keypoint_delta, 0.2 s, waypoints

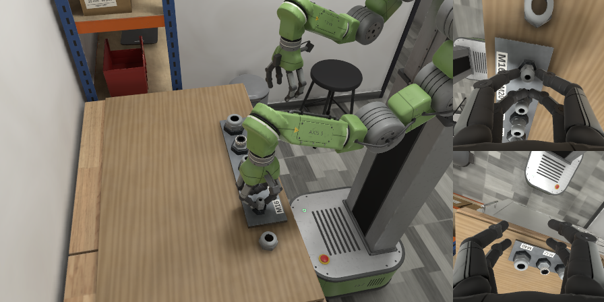R 185 700 942, 0 100 0, 56 0 -83, 65, tips 18 -40 147, 18 40 147, -18 40 147, -18 -40 147. L 87 775 579, 0 100 0, -95 0 -32, 22, tips 20 17 146, 18 -20 146, -18 -8 142, -18 7 142. Base. Camera 832, 1 72 69, 100 -1 0

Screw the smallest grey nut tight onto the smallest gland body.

R500500500503500496498500504t500500500i500500500m500501500 L500493500496500498504500500t500502500i500499500m500498500r500502500 B500500500
